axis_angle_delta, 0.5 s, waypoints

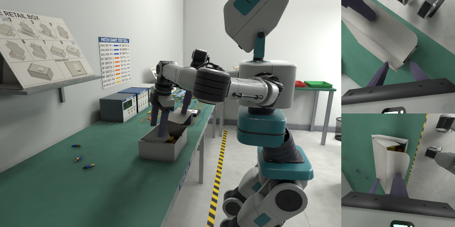R 370 98 183, 20 34 -92, -98 1 -21, 0. L 454 221 136, 23 -19 -96, -65 70 -29, 70. Base. Camera 134 1122 461, 27 -93 -26, -96 -28 -1

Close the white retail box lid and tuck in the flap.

right position: 1.4 0.0 -3.3; rotation: -0.46 0.85 0.26 0.2
left position: -0.1 -0.4 1.2; rotation: 0.73 0.68 0.12 16.4
base: 0.0 0.0 0.0
